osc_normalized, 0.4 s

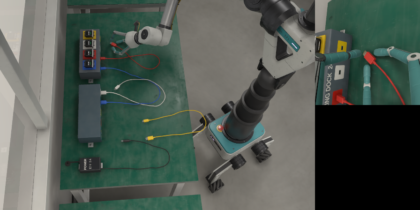R 475 -623 17, 35 -62 -70, -35 61 -71, 31, tips 0 -21 199, 20 10 199, -20 10 199. Base. Camera 941 398 1544, -28 -35 -89, -85 52 6

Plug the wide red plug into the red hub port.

[-0.002, 0.003, 0.044, 0.211, 0.115, -0.002, 0.30, 0.000, -0.063, 0.008, 0.075, 0.058, -0.002, -0.082, 0.063, -0.003, 0.000, 0.000, 0.000]
